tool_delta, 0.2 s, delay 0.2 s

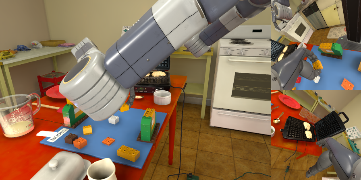R 356 175 1101, 0 100 0, -78 0 62, 96, tips 15 -12 123, 21 106 124, 4 106 125, -13 107 122, -28 104 102. L -52 304 645, -1 100 0, -87 -1 -49, 25, tips 15 -26 124, 22 -66 126, 4 -66 125, -10 -42 57, -22 -42 51. Base. Camera 414, -1 35 94, 100 2 0

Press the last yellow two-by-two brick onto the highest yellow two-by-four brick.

R500500500t500500500 L560460478500500561485t504458480i498524490m501520491r500499499l500500500 B500500500
